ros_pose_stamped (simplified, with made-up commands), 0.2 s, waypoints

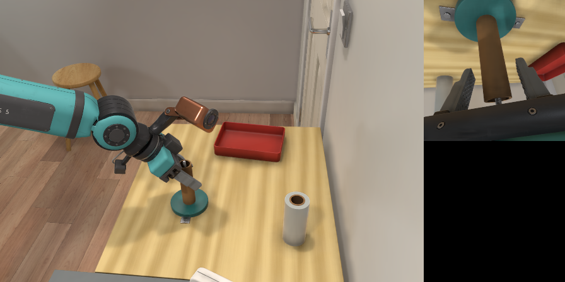R 823 93 87, 60 7 -80, -12 99 0, 59. Camera 768 -575 669, 13 79 -59, 98 -20 -6
pose: {position: {x: 0.8233, y: 0.0929, z: 0.0872}, orientation: {x: -0.056, y: 0.946, z: 0.021, w: 0.319}}
gripper: {position: 0.0586}

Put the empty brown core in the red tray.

pose: {position: {x: 0.8232, y: 0.0932, z: 0.0875}, orientation: {x: -0.056, y: 0.946, z: 0.021, w: 0.319}}
gripper: {position: 0.0266}
